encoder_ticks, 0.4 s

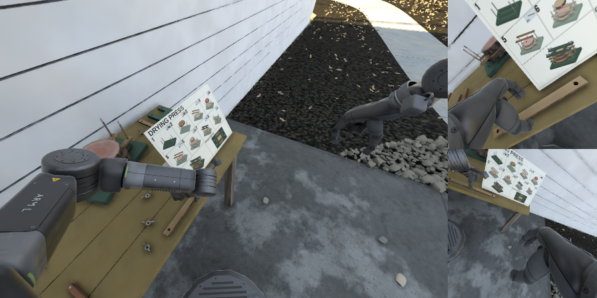R joints 90 79 -76 108 97 -78 -6, 400 -370 336, -17 -12 -98, 80 56 -21, 60, tips 15 9 124, 24 84 125, 6 84 125, -10 41 66, -22 39 60. L joints 71 20 -108 98 46 -100 147, 415 122 53, 1 0 -100, -51 -86 0, 53, tips 15 -13 124, 24 -80 125, 6 -81 125, -10 -40 66, -21 -39 59. Torso joints 393. Base. Camera 71 -5 685, 68 -2 -73, -4 -100 0
3073,2949,1181,3274,3153,1157,1980,60,15,9,124,24,84,125,6,84,125,-10,41,66,-22,39,60,2852,2277,814,3162,2570,914,3719,53,15,-13,124,24,-80,125,6,-81,125,-10,-40,66,-21,-39,59,393,0,0,2048

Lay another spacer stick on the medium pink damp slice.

3073,2949,1181,3273,3152,1157,1980,59,15,10,124,24,84,126,6,84,125,-10,41,66,-21,39,59,2832,2272,807,3138,2554,936,3715,36,15,-23,124,24,-70,125,6,-71,125,-10,-40,66,-21,-40,59,393,0,0,2048
